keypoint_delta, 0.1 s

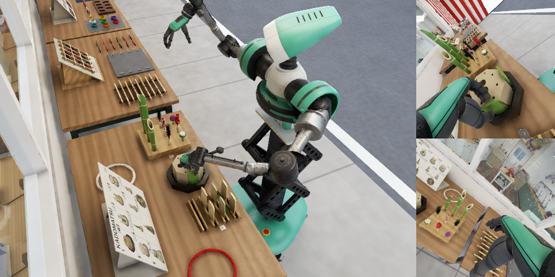R -149 772 1555, 0 100 0, -91 0 -42, 96, tips 15 -12 123, 21 106 124, 4 106 125, -13 107 122, -28 104 102. L -68 1121 1015, -1 100 2, 45 2 -89, 24, tips 15 -27 124, 23 -67 125, 6 -67 125, -10 -40 66, -21 -39 60. Base. Camera 1241, 0 67 74, 100 0 0

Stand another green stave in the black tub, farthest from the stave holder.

R500500500 L506473495498500493504499506t500501500i500499500m500499500r500500499l500500500 B500500500
